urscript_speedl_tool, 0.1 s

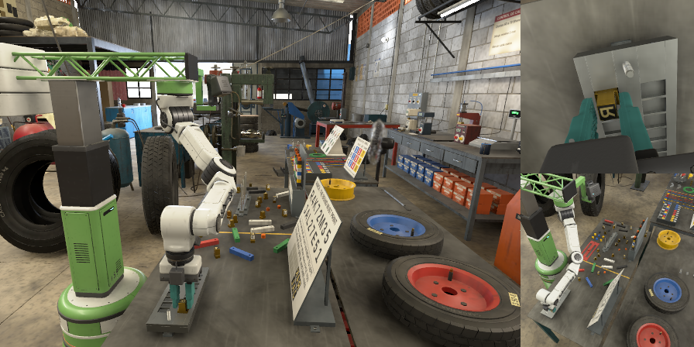R -196 525 694, 0 100 0, -100 0 5, 26. Base. Camera 588, 0 25 97, 100 -1 0

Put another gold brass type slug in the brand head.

speedl(in_tool([0.000, 0.000, -0.070, 0.00, 0.00, 0.00]), a=5)
rq_move(167)
set_base([0.000, 0.000, 0.00])
